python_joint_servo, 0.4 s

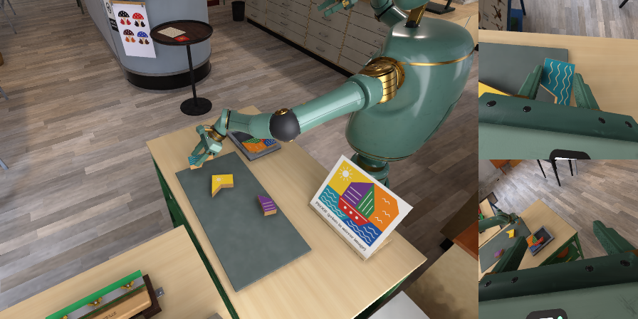R joints 88 55 -40 137 -127 91 21, 417 -129 479, 65 58 -50, 61 -79 -12, 110. L joints 74 64 -94 80 57 -71 -64, 543 573 82, 38 55 -74, 83 -56 1, 50. Torso joints 363. Base. Camera -83 1096 849, 44 -56 -70, -79 -61 -1
right.servo_j([1.535, 0.953, -0.703, 2.385, -2.213, 1.592, 0.366])
right.gripper.move(0.110)
left.servo_j([1.286, 1.117, -1.636, 1.394, 0.989, -1.244, -1.116])
left.gripper.move(0.050)
torso.move(0.363)
base.move(0.000, 0.000, 0.000)

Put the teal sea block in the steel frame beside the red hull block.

right.servo_j([1.539, 0.952, -0.702, 2.384, -2.212, 1.595, 0.366])
left.servo_j([1.305, 1.191, -1.697, 1.751, 0.828, -1.176, -1.203])
left.gripper.move(0.044)
torso.move(0.362)
